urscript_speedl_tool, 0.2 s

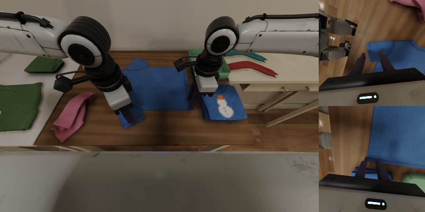R 138 381 259, 1 100 0, -1 0 100, 32. L -121 357 186, 0 100 0, -53 0 85, 51. Base. Head 0 58. Camera 423, 0 85 53, 100 0 0

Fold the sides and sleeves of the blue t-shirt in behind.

speedl(in_tool([0.000, 0.000, 0.000, 0.00, 0.00, 0.00]), a=5) # right
rq_move(192) # right
speedl(in_tool([-0.001, 0.000, 0.061, 0.00, 0.00, 0.00]), a=5) # left
rq_move(198) # left
set_base([0.000, 0.000, 0.00])
set_head([0.00, 0.00])
